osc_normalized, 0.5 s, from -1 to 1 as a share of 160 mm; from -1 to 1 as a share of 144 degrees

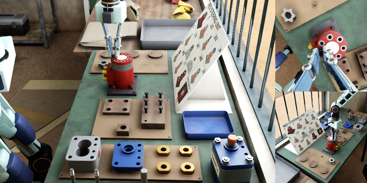R 458 64 969, 0 0 -100, 90 -43 0, 12. Base. Camera 314 -1095 1527, 16 83 -53, 98 -21 -2

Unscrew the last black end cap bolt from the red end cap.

[0.022, -0.018, 0.002, -0.001, -0.001, -0.293, 0.61, 0.000, 0.000, 0.000]
